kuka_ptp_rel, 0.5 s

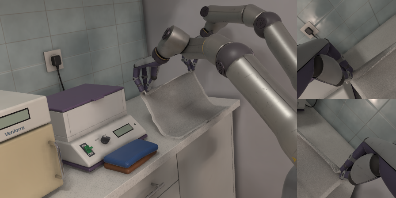R joints 26 27 50 4 57 -35, 552 -578 1064, 8 0 -100, 100 1 8, 0, tips 17 42 138, 23 58 139, 6 57 138, -12 53 134. L joints -48 63 49 -51 46 52, 630 -235 1058, 22 -7 -97, -93 28 -23, 0, tips 16 -46 136, 23 -59 139, 5 -61 137, -12 -53 133. Camera 104 892 1368, 40 -87 -27, -91 -39 -10

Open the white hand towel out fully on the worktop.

R: PTP_REL {A1 3.19, A2 12.06, A3 -6.53, A4 10.43, A5 -10.75, A6 -9.41}
L: PTP_REL {A1 7.99, A2 9.06, A3 2.43, A4 -30.01, A5 -17.39, A6 24.63}
L: SET_ring({ring_x 0.1, ring_y 1.4, ring_z 0.0})
